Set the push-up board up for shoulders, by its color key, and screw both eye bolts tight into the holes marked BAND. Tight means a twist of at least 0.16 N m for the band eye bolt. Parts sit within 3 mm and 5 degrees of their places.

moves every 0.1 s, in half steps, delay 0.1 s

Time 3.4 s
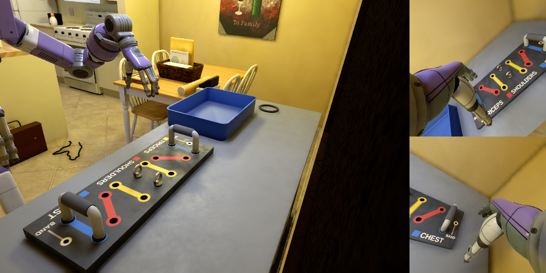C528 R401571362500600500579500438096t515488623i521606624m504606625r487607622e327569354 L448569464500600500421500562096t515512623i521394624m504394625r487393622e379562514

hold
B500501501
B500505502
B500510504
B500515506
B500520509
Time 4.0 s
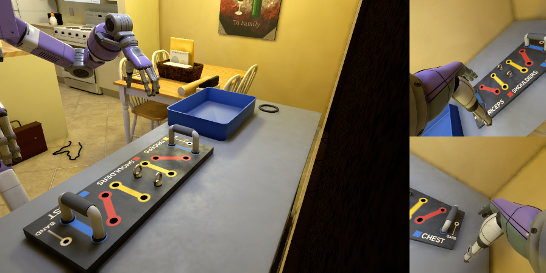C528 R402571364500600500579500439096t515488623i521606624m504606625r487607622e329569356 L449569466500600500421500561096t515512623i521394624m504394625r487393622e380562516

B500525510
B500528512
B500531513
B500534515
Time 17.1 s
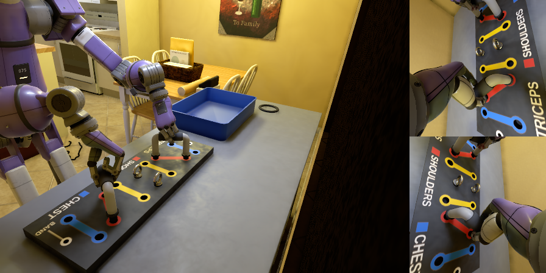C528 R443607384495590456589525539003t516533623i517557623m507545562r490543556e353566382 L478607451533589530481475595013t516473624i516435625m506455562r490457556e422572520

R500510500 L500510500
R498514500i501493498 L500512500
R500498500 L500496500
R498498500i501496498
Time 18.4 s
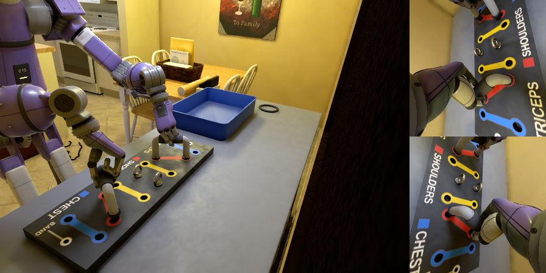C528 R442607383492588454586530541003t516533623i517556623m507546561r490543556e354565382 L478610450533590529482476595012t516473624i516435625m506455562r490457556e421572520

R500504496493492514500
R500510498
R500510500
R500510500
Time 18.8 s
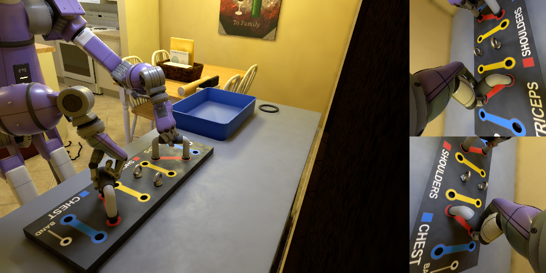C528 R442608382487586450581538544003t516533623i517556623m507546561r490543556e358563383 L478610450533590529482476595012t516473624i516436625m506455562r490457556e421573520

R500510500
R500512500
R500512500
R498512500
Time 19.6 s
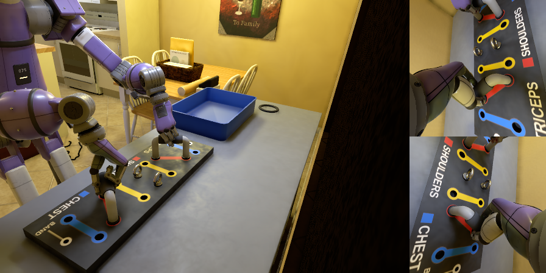C528 R442612382487586450582538544003t516533623i517556623m507546561r490543556e358564384 L478610451533590529482476595012t516473624i516436625m506455562r490457556e421573520

hold
Rt499507498i500497499m500500501 Lt501492498i500508498
Rt501500500i500499500 Lt501500500i500500501
Rt500499500i500501500 L500498500t500501500i500499500
Rt500499500i500502500 Lt500502500i501499500
Rt500498500i500502500 Lt500502500i500498499
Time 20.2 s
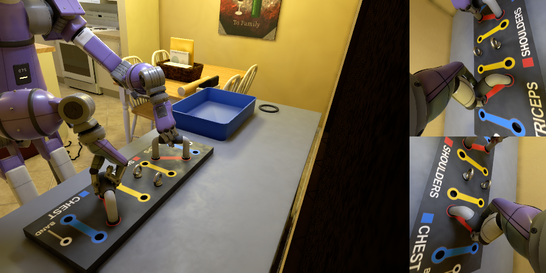C528 R442612382487586450582538544006t517531624i517558624m507546561r490543556e358564384 L478610451533590529482476595014t516474624i516434626m506455562r490457556e421573520

Rt500498500i500503500 Lt500503500i500498500
Rt499490500i499511501m500501504r500498504 Lt500506500i500493500m500501504r500502504
R500502500t499489500i499513501m500499506r500497506 Li500494500m500501506r500503506
Rt499492500i499511501m500498509r500498508 L500500500502500500500i499495500r500503507
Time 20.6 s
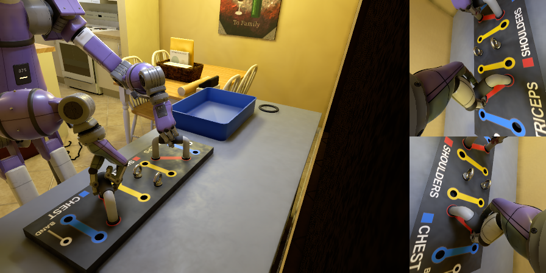C528 R442612382487586450582538544015t516525624i516565624m507546563r490542558e358564384 L478610451533590529482476595021t516479624i516429625m506456564r490458558e421573520

Ri499506501m499498512 Lm500500506r500501505
Rr500500504 Lm500500506r500500504
Rm499500509 Lm500500505
R498502498t500500501m500501509 Lm500500503r500500502
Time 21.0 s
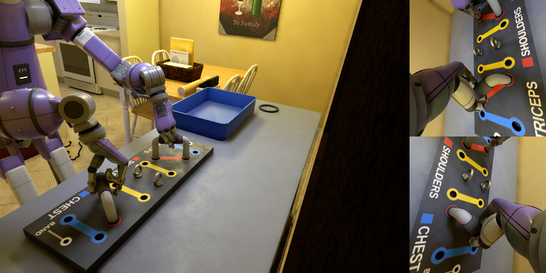C528 R443612382487586450582538544025t515519624i515574626m506544574r490540565e358564384 L478610451533590530482475595025t515481624i515426625m506456572r490460565e421572520

R498500500r500500501 L498496498
R498496502 L496492496
R500490504m500500505 L494486494
R502476506m500500503 L496474496
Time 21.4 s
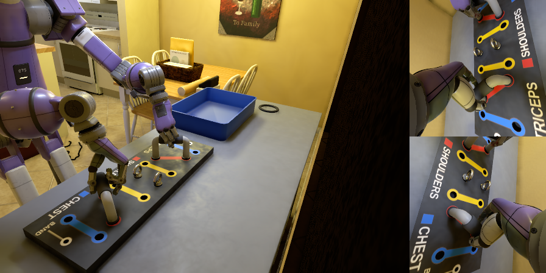C528 R442611383487586450581538544026t515519625i515574626m506545582r490540566e358564384 L477609450533590530482475595025t516481624i515426625m506457574r490460566e421572520

R502458506m500499500 L498456498
R500444502m500499495 L494446492496494502500
R500434496502504498500m500499494 L487444481492482504500
R501442490508514494500m500499495 L476458467486470505500
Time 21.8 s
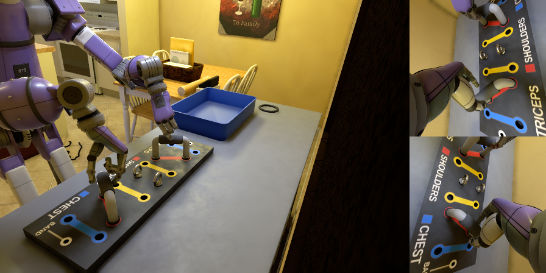C528 R443602384488586450582537544025t515519625i515574626m506544581r490540566e359562383 L476600449531590529479477595025t516481624i515426625m506457574r490460566e423570519

R499458484515528489500 L468478456482462507500
R497476478521536485500m500499498 L465496452479458509500
R495488476523538483500m500500498 L465500452479456509500
R495490476521540483500 L465502452479456509500
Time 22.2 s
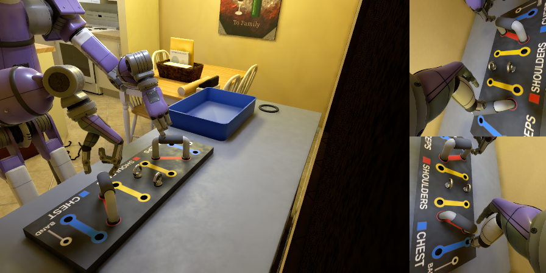C528 R442595380486592463592526530024t515519625i515574626m506543577r490540566e357560380 L469596440519595523455487588025t516481624i515426625m506457574r490460566e421573512

R495492476521540483500 L463506450477454509500e478516467
R495492478521538483500m500501499 L463512452480456507500e487506479
R495494478523540483500 L463522452480456507500e491504485
R495494476523540483500 L465532454479458509500e491504487
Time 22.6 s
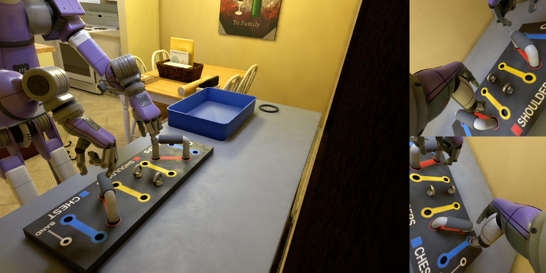C528 R441593376490598482599511505024t515519625i515574626m506543575r490540566e352563379 L461598429507599513429496570025t516481624i515426625m506457574r490460566e416576506

R493496476523540483500 L468540458479462509500e483512485
R495494480519534485500 L476536469484470505500
R497496488511522491500 L483524481492482504500
R498498494504510494500 L492512492496492502500
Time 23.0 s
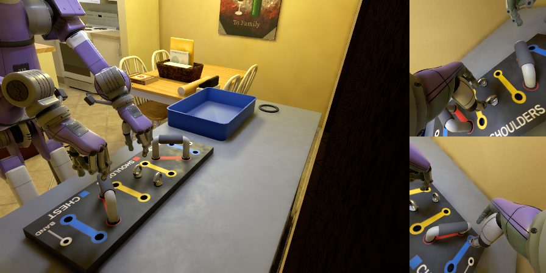C528 R441592372498600498598501480025t515519625i515574626m506544575r490540566e347567379 L455605421500600501414499551025t516481624i515426625m506457574r490460566e413578502

hold
L500502500
hold
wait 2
L502512500500498500500t500495500i500505500
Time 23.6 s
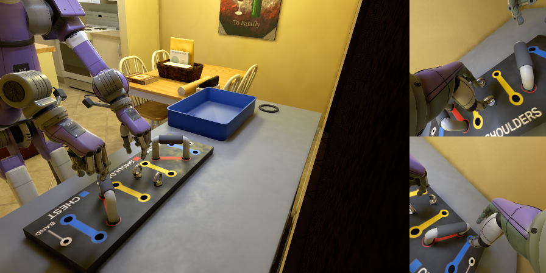C528 R441592372500600499597500477025t515519625i515574626m506544575r490540566e346568380 L454606420500600500413499550025t516481624i515426625m506457574r490460566e411579501

L502524500500496500500
L500530500i500505500
L500528500500498500500t500496500i500505500
L500528500i500505500
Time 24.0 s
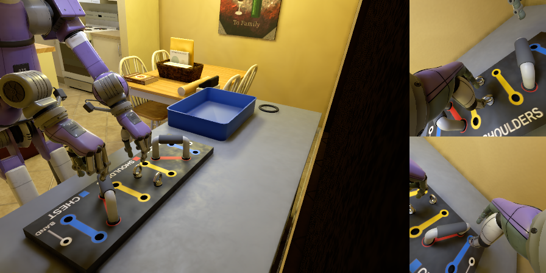C528 R441592372500600499597500478025t515519625i515574626m506544575r490540566e346568380 L454610420500600500412499548018t516477624i515430625m506457574r490460566e410580501

L500524500t499497500i500505500
L500522500t499496500i500505500
L500520500i500505500
L500518500t500496500i500506500
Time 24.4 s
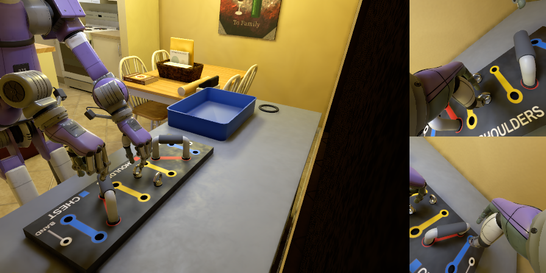C528 R441592372500600499597500478025t515519625i515574626m506544575r490540566e346567380 L455615420500600501412499547012t515473624i515436626m506457574r490460566e409581502

L500514500t500496500i500506500
Lt500496500i500505500
Lt500496500
Lt500496500i500502500
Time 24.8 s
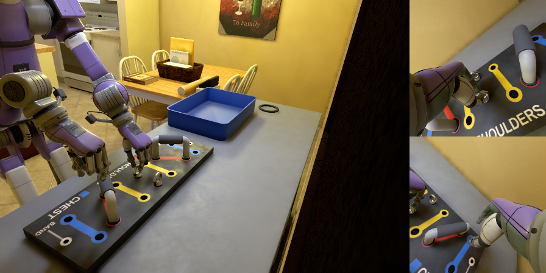C528 R441592372500600499597500478025t515519625i515574626m506544575r490540566e346567380 L455618420500600501412499548004t515468624i516443626m506456574r490460566e408581502

Lt500496500
Lt500499500i500502499
Lt500496499i501507498m500500499r500500499
Lt501492497i502511496m500500497r500500497
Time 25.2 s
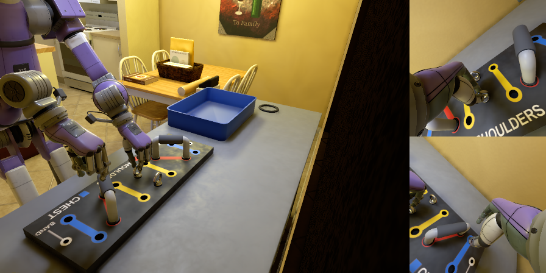C528 R441592372500600499597500478025t515519625i515574626m506544575r490540566e346567380 L455618420500600500412499548000t515466625i516444626m506456574r490460566e408582502

Lt501489496i502511496
Rt500504500i500496500 Lm500500497r500500497
Rt500506500i500494500 L500492500t501490497i501509497m500500497r500500497
L500480500t501495499i501505499m500500497
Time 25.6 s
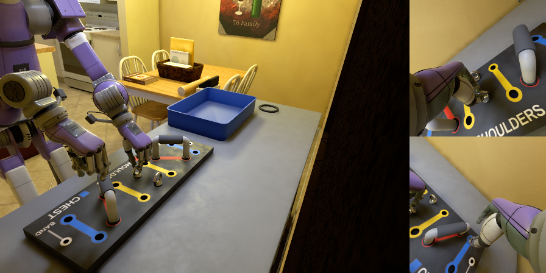C528 R441592372500600499597500478024t515520625i515573626m506544575r490540566e346568380 L455618420500600500412499548000t515465624i517446625m506456571r490460563e408582502

Rt500505499i500495499m500500499 L502460502500498500500t501496499i501504499m500500497r500500497
Rt500502500i500499500m500499500 L504444506500496500500m500500497r500499498
Rm500499500 L511422519500490500500e534474506
L520404531500484500500t501494498i501506498e551460513
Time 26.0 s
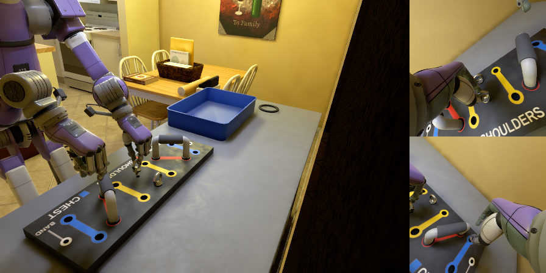C528 R441592372500600499597500478014t516526624i515567625m506544574r490540566e346567379 L455611421500600500411500546000t515465624i517446626m506456567r490459559e409580501

L528398542500478500500e561448518
R504502504500502500500m500501500 L531404548500474500500t501493498i501508497m500499499r500499499e551454515
R517504521500506500500 L540422562500468500500t501491498i501510497m500499498r500499498e537466516
R534506544500510500500 L548446575502464502500t501489497i501511496e525480521
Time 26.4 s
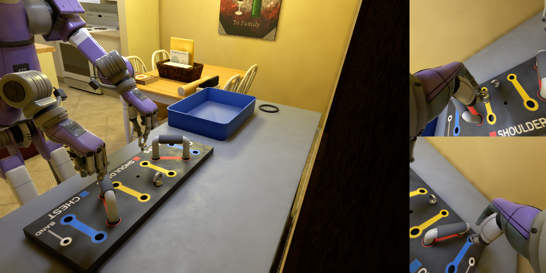C528 R441592372500600499597500477015t516526625i515568626m506543574r490540566e346568380 L460591428500600500406500533000t515465624i517446626m506456566r490458559e420572505

R554508567500514500500 L555472585502462502500m500500498r500499498e516488531
R566512580500516502500 L559488590500460500500t501491497i502510496e512494537
R569514584500518500500 L557498587500460500500t501493498i501507498e508496539
R569516584500518500500 L557500587502460500500t501494498i501506498
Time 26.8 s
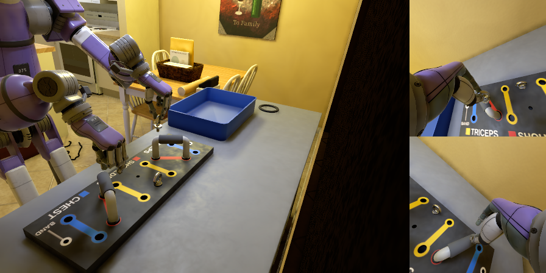C528 R451594384499600500595500468015t516526625i515568626m506544574r490540566e357569387 L471583445500600500400500507000t515465624i516447625m506455564r490457556e424569511

R562522576500518500500 L555500585502462500500i501506498m500500501r500501501
R552534567500516500500 L555504587500462498500t501495499i501505498m500500502r500501502
R543542557498512498500 L555516585500462498500t501495499
R535546546498510498500 L550532577500464500500t501494498m500500502r500500502
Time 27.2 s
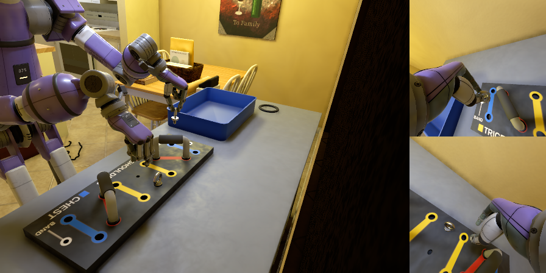C528 R464599400499600500590501456015t516526625i515568626m506544574r490540566e369568401 L482584463500600500402500479000t515465624i516446626m506455564r490458557e425568518

R532550538500508500500 L539556560502472500500t501493498i501506498r500500501
R528548534500508500500 L528576544502480500500
R521536525e515492521 L518586529500486498500t501492498i501509497m500500499r500500499
R511520517500502498500e508492506 L513586523500490498500t501491498m500500498r500500498
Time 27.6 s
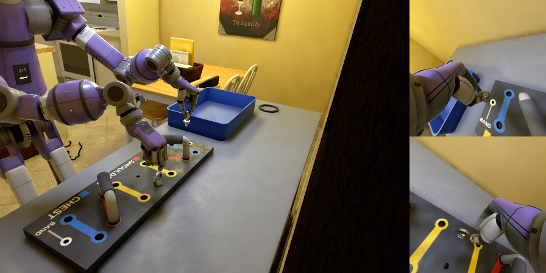C528 R471609409499600500587501451015t516526625i515568626m506544574r490540566e375567410 L491595477499600500409499459000t515465624i516446626m506455566r490458559e423570522

R504508504500502498500e504494498 L509574515500494498500r500499498
L504556506500496500500t501492497m500500498
L500536502t501494498i501507498m500500499
L500518500t501496499i501505499m500500501r500501501
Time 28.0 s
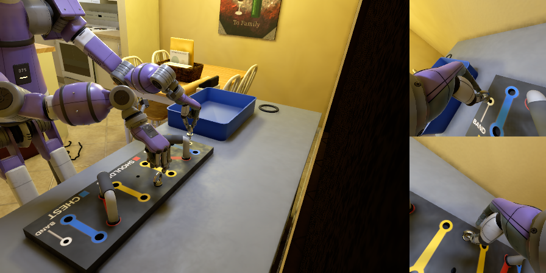C528 R472611411500600500586500449015t516526625i515568626m506544574r490540566e376566411 L493610480500600500411500454000t515464624i516446626m506455564r490457557e420574523

Lm500500502r500501502
Lt501496499i501505498m500501503
Lt500497499i500504499m500501503r500501502
L500500500i500503499m500501503r500501503
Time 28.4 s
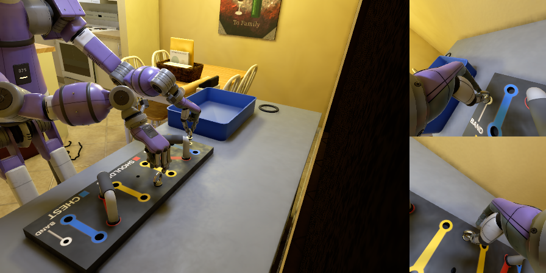C528 R472611411500600500586500449015t516526625i515568626m506544574r490540566e376566411 L493612480500600500411500454000t516465624i516446626m506456566r490458559e419574523

Lt500498499i500502499m500500503r500501503
Lm500500503r500500503
Lr500500502
Lt501495499i501504499
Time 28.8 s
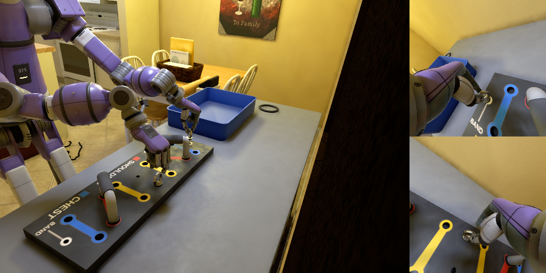C528 R472611411500600500586500449015t516526625i515568626m506544574r490540566e376566411 L493612480500600500411500454000t515466624i516446626m506456570r490459562e419574523

R500502500t500504500i500496500 Lt501490497i501509497m500500499r500500499
R500510500500494500500t500506500i500494500 L502502504t501487497i502512496m500500497r500500497
R500520502500490500500i500494500 L502504506502500498500t501489497i502511496
R500526500500492500500t499506500i500493500 L502506506t501491497i502510496m500500497r500500497
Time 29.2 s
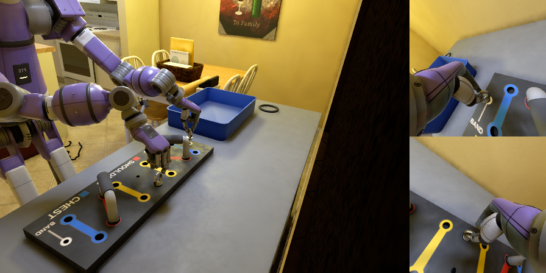C528 R472612411500600500587500451010t516529625i516565626m506544574r490540566e376566411 L493612480500600500411500454000t515464624i516446626m507456569r490459561e419574523

R500524500500496500500t499505500i500493500 L502508502t501493498i501508497m500500497r500499497
R500518500t500505500i501494500 L504510502t501495498i501506498
R500512500t501503499i501496499 L502510500t501495499i501505499m500499499r500499499
R500506500t501507497i501493497m500500498r500500498 L502504500r500500501
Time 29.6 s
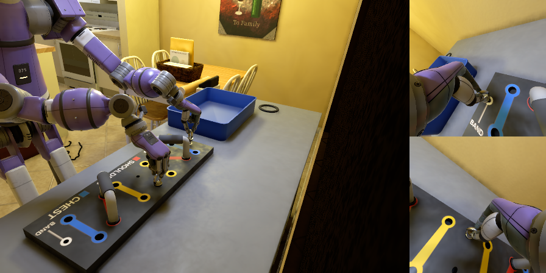C528 R472617411500600500589500454001t515535625i516557626m506544574r490540566e376567411 L494614481500600501411501454000t515464624i516446626m507456566r490458558e419575523

Rt501510496i502491496m500500497r500500497 Li501506498m500500501
Ri501491497m500500497 Lt500496499i500505498
Rt500509497m500500497r500500497 Lt500497499i500504499m500500502r500501502
Ri501491497m500500497r500500497 Li500503499m500500503r500501502
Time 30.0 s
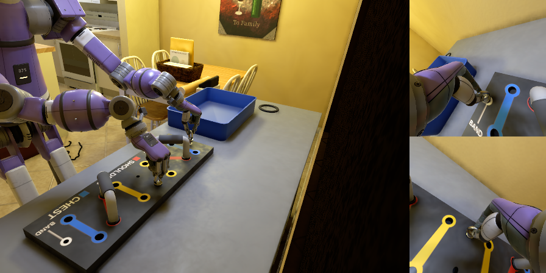C528 R472618411500600500589500454000t515537623i517555625m506544572r490540563e375567411 L494615481500600501411501454000t515465624i517446626m507456566r490458559e419575523

R500500500t501509497m500500497 Lt501498499m500500503r500501503
R500498500m500500497r500500497 L498502500i500502499m500500503
R500492500 L496506498502500498500r500500502
R500480500m500500497r500501497 L494510496504500494500t500496499i500503499m500500502r500500502
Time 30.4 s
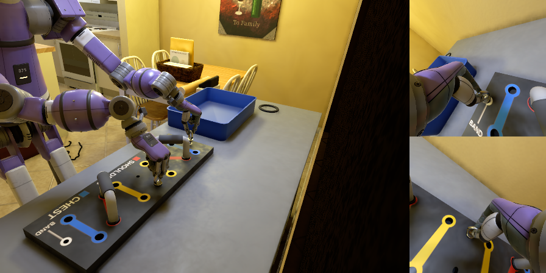C528 R472618411500600500589500454000t515538623i516555625m506544568r490540560e375567411 L494615481501600501411501454000t516466624i516446626m507456569r490459561e419575523

R500462498 L494510496504500494500t500493498i501507497m500500499r500499500
R496446494500498500500 Lt500491498i501509497m500500497r500500497
R487422483500496500500m500500497r500501499 L500502500502500498500t500490497i501508497
R478406473500492500500 Lt501489497i502510497m500500497r500500497
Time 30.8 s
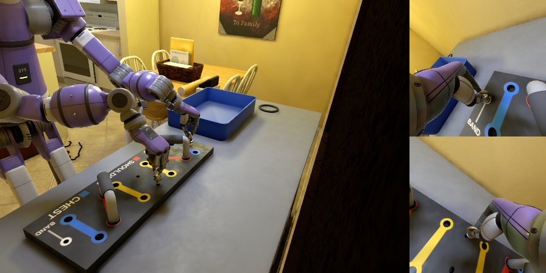C528 R472611410500600500589500455000t515538623i516555625m506544566r490541557e375567410 L493617481504600503411505454000t516465624i516447625m507456569r490459562e417576523

R472402462500490500500 L500500500500500500500t501490497i502508497m500500497r500499497
R466404456500488502500m500501499r500501499 Lt500491497i501507497m500500497
R457422443502488502500 Lt500493498i500506498m500500497r500499498
R446444431502484502500e460490432 Lt500494498i500505498m500499498
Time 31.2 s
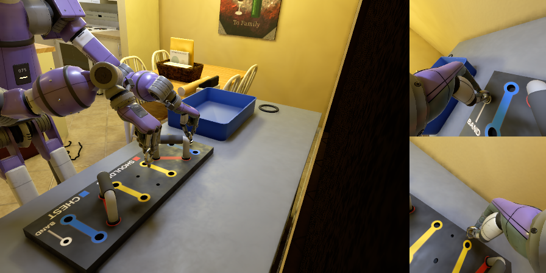C528 R466591403500600499592499460000t515538623i516555625m506545563r490542556e372564400 L493617481504600504412505454000t516465624i517448625m507456565r490458558e417576523

R437470418500482502500e442498429 Lt501492498i501506498
R431486412500482500500e434502432 Lt500493498
R431498410502482500500 Lt501492498m500500501
R431500412502482502500 Lt501493498i501505498
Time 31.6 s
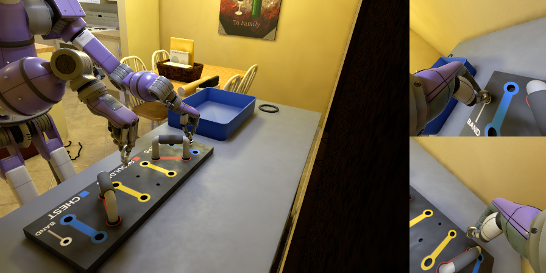C528 R454583387500600499596500472000t515538623i516555625m506545563r490543556e361563386 L493617481504600504411505454000t516465624i517448625m507455563r490458557e417576523

R431500412500482502500
R431504412500482500500 Lt500494498r500500501
R439520418500482500500 Lt500493498
R444538427500484500500 Lt501492497i501506498
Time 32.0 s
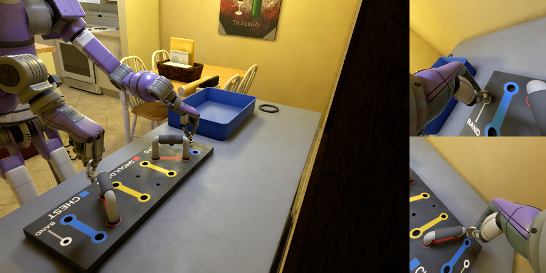C528 R440584369500600500599500485000t515538623i516555625m506545563r490543556e347563376 L493617481504600504411505454000t516465624i517447625m507455564r490458557e417576523

R459560448500490502500 Lt501490497i501507498m500500499r500500499
R470576462500494502500
R479586475500494500500 Li501509497r500499499
R483586477 Li501508497m500500499r500499499
